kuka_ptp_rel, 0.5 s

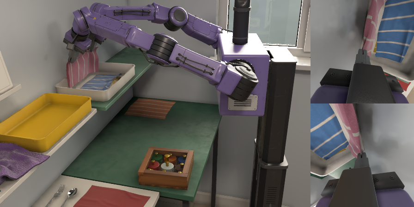R joints 124 -9 42 33 -30 -105 -12, 693 -117 1278, 40 -43 -81, 85 -16 50, 2. L joints 117 5 66 34 -28 -81 -55, 727 50 1279, 44 -33 -84, -85 16 -51, 2. Torso joints 837. Base. Camera 212 1430 1709, 12 -90 -41, -99 -11 -3

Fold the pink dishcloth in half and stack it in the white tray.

R: PTP_REL {A1 4.96, A2 4.69, A3 1.41, A4 16.60, A5 -4.37, A6 5.25, A7 7.05}
R: GRIP(0.0)
L: PTP_REL {A1 3.12, A2 7.87, A3 -2.11, A4 17.23, A5 -4.94, A6 7.93, A7 3.31}
L: GRIP(0.0)
